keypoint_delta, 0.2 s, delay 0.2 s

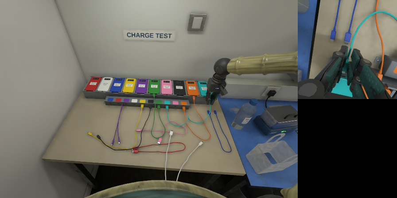R 366 615 613, 1 100 1, -100 1 7, 11. Base. Camera 1495, 0 70 71, 100 0 0

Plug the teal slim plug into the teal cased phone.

R496499503489501502511501500 B500500500
